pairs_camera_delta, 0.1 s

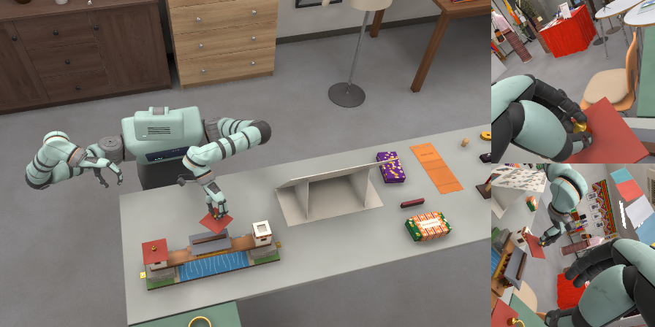R -431 62 1330, 36 84 41, 93 -26 -27, 38, tips 13 14 105, 18 64 105, 4 65 105. L -102 175 1396, -6 87 49, -82 -33 46, 8, tips 14 -30 103, 19 -51 105, 3 -50 104. Base. Camera 1445, 0 -63 -78

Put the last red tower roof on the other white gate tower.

R: position x=+0 y=+0 z=+0 grip=-1 thumb thumb_x=+0 thumb_y=+0 thumb_z=+0 index index_x=+0 index_y=+0 index_z=+0 middle middle_x=+0 middle_y=+0 middle_z=+1 | L: position x=+27 y=+1 z=-3 rotation rx=-1.0 ry=-5.6 rz=-7.1 grip=-8 thumb thumb_x=+1 thumb_y=-14 thumb_z=-5 index index_x=-1 index_y=+9 index_z=-3 middle middle_x=+0 middle_y=+7 middle_z=-3 | base forward=+0 left=+0 turn_left=+0.0
